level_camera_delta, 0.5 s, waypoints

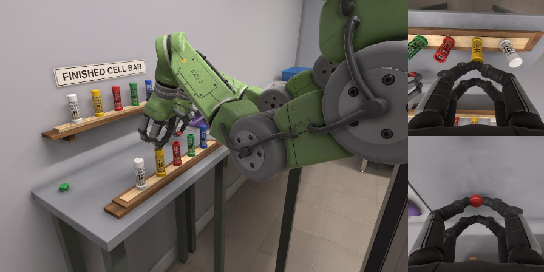R -117 339 891, -29 94 19, -54 0 -84, 17, tips 19 -16 146, 18 17 146, -18 6 141, -18 -3 141. L -140 267 614, -30 94 19, -54 0 -84, 0, tips 18 4 144, 18 -4 145, -18 -4 145, -18 4 145. Base. Camera 1191, 0 38 92, 100 1 0

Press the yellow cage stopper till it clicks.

R506459421500500499485t500538475i500449460m500463470r500536470 L493497499499500500500t500509500i500495498m500495497r500505498 B500500500
